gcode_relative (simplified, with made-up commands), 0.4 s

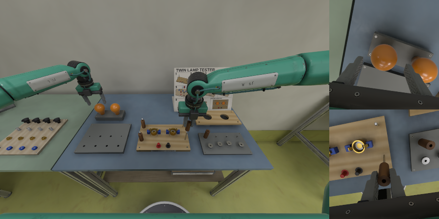R 478 -112 152, 0 0 -100, 1 -100 0, 21. L 668 419 129, -1 0 -100, 17 -99 0, 79. Base. Head 0 42. Camera 139 1 553, 74 0 -67, 0 -100 0

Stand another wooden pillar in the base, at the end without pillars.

T1 G91 G1 X-0.7 Y0.2 Z-28.2 A0.0 B0.0 C0.0 S13.1
